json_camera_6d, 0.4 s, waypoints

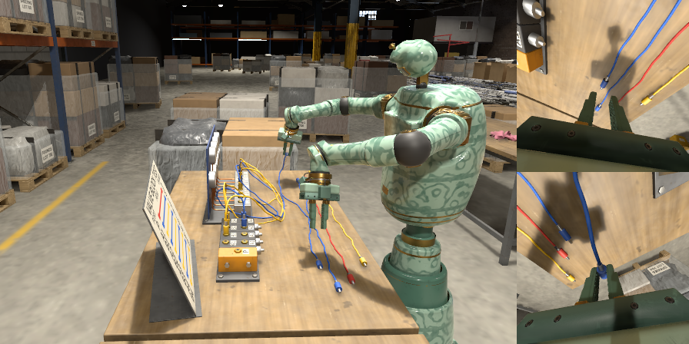R 140 -94 1994, -10 80 60, -97 -20 11, 15. L 178 157 1218, -5 99 -8, 96 7 27, 24. Base. Camera 610, 1 -96 -28
{"right": {"position": [0.140, -0.094, 1.994], "rotation": [-0.203, 0.570, -0.796, -0.974, -0.200, 0.105], "gripper": 0.015}, "left": {"position": [0.178, 0.157, 1.218], "rotation": [-0.272, 0.067, 0.960, 0.961, 0.074, 0.267], "gripper": 0.024}, "base": [0.000, 0.000, 0.000]}

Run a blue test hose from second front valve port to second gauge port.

{"right": {"position": [0.140, -0.094, 1.994], "rotation": [-0.203, 0.570, -0.796, -0.974, -0.200, 0.105], "gripper": 0.000}, "left": {"position": [0.177, 0.218, 1.229], "rotation": [-0.065, 0.301, 0.951, 0.997, -0.018, 0.073], "gripper": 0.024}, "base": [0.000, 0.000, 0.000]}
